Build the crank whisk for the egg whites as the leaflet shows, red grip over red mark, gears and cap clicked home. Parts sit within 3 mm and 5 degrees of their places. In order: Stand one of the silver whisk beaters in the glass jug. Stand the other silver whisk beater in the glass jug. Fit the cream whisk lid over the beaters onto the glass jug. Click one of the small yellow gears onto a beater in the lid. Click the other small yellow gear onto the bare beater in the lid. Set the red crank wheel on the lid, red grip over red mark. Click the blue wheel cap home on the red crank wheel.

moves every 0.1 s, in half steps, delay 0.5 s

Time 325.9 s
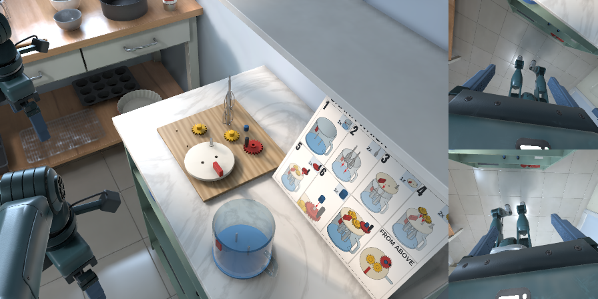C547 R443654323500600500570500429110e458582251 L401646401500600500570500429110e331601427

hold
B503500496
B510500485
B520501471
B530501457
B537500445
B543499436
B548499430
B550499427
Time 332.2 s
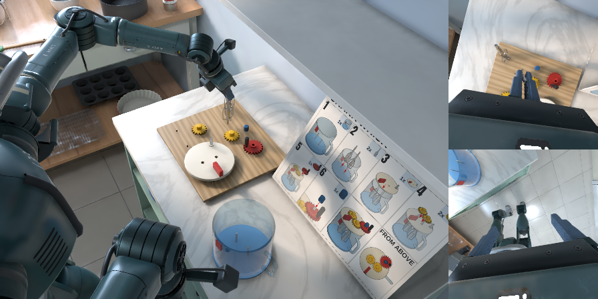C547 R482654304500600500525500403110e459582234 L505691480535591524557500418007e412629468

L510456402500490500500
L510458400500490500500
L510464400498492500500
L511466398498492500500
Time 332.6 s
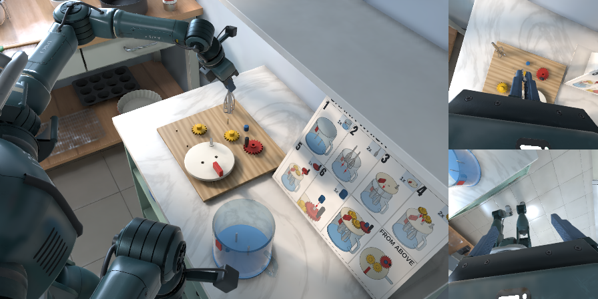C547 R482654304500600500525500403110e459582234 L506677470534591525559500419007e413624467

L511470398500490500500
L511474396500490500500e561464458
L509478397500492500500e560464452
L509480395500492500500
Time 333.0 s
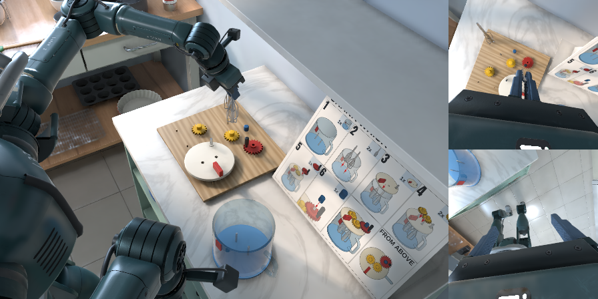C547 R482654304501600500525500403110e459582234 L508667449533590528565500424007e421618464

L511484394498492500500
L513488394498490500500
L510494392500490500500
L510500392500492500500
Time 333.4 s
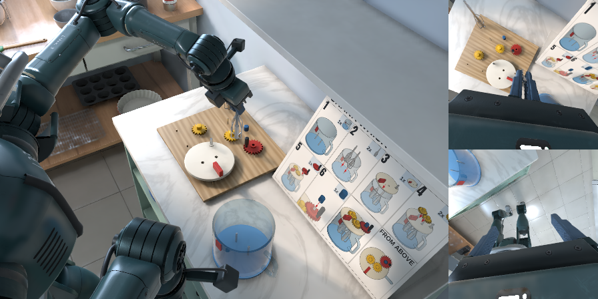C547 R482654304501600500525500403110e459582234 L511660426531590530570500429007e434611456

L511506394500492500500
L511514394500492500500
L510524400500492500500
L509540417498492498500
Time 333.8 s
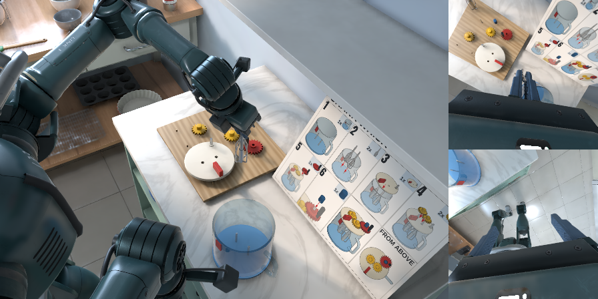C547 R482654304501600500525500403110e459582234 L513657403528591532575499434007e448605443

L507556440498494498500
L504576469e521530472
L502586491500500500500
L500574500
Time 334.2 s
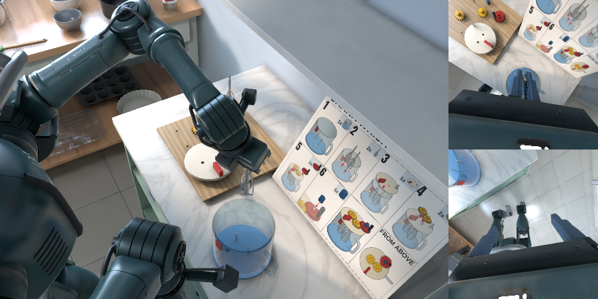C547 R482654304501600500525500403110e459582234 L515658380526590534579500439007e460604425

L498550500
L500528500
L500516500
L500510500
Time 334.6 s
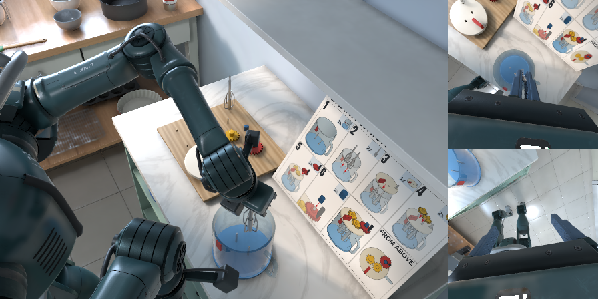C547 R482654304501600500525500403110e459582234 L516670366525590535582499443007e467609413

L500506500
hold
hold
L502506500
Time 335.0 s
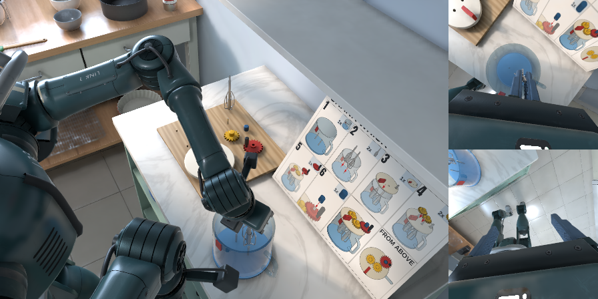C547 R482654304501600500525500403110e459582234 L516682366525590535582499443007e469615412

L502512500502502502500
L502520500
L500526500
L500538500
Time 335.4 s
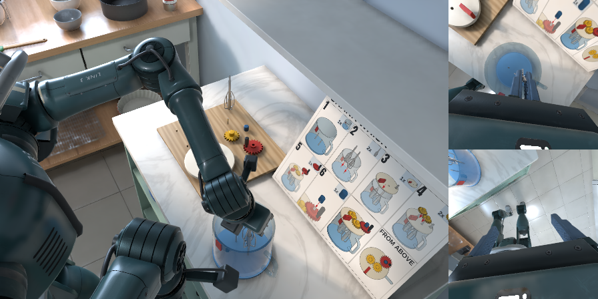C547 R482654304501600500525500403110e459582234 L516683366525590535582499443007e469616412

L500548500
L500540500
L500526498
L500512500
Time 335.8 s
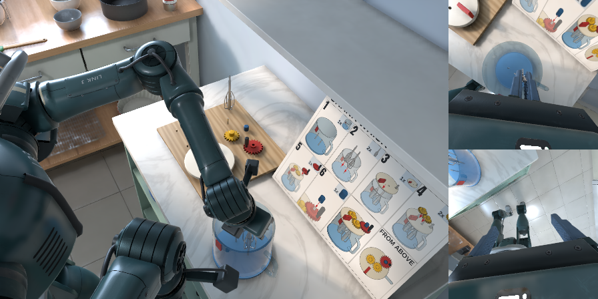C547 R482654304501600500525500403110e459582234 L517687366525590535581500442007e469617411

L500504500
hold
hold
L500504500500500500510
